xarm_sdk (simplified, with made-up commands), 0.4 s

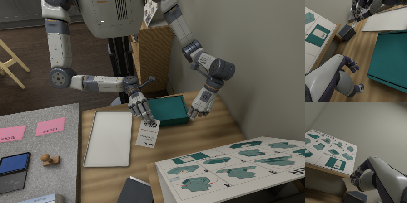R 592 65 187, 88 26 -40, 45 -17 88, 0, tips 15 40 124, 23 48 125, 6 55 123, -10 43 56, -22 42 51. L 558 281 125, -8 4 -100, -67 74 8, 42, tips 15 -19 124, 24 -75 125, 6 -75 125, -10 -40 66, -22 -40 59. Base. Camera 899 -7 747, -57 15 -81, 23 97 2
right.set_servo_cartesian([592.0, 65.2, 186.7, 114.8, -15.5, 99.2])
right.set_gripper_position(0)
right.move_thumb(14.5, 39.7, 124.0)
right.move_index(23.3, 48.1, 124.9)
right.move_middle(5.8, 54.9, 123.0)
right.move_ring(-10.0, 42.6, 55.8)
right.move_little(-21.9, 42.0, 51.0)
left.set_servo_cartesian([557.9, 281.3, 124.9, 175.3, -1.8, -137.7])
left.set_gripper_position(368)
left.move_thumb(15.0, -18.5, 124.2)
left.move_index(23.8, -75.1, 125.2)
left.move_middle(6.1, -75.1, 125.4)
left.move_ring(-9.7, -39.8, 65.5)
left.move_little(-21.6, -39.6, 59.2)
base.move(0.0, 0.0, 0.0)

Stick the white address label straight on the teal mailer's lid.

right.set_servo_cartesian([520.7, 117.5, 182.7, 114.4, -15.0, 109.6])
right.move_thumb(17.4, 49.1, 121.0)
right.move_index(22.3, 45.0, 123.7)
right.move_middle(5.7, 51.2, 121.6)
right.move_ring(-10.0, 42.4, 56.0)
right.move_little(-21.5, 42.1, 51.2)
left.set_servo_cartesian([545.5, 272.5, 122.8, 177.7, -1.3, -156.0])
left.set_gripper_position(367)
left.move_thumb(15.0, -18.3, 124.3)
left.move_index(23.7, -75.5, 125.1)
left.move_ring(-9.7, -39.9, 65.2)
left.move_little(-21.5, -39.6, 59.3)
base.move(0.0, 0.1, 0.0)
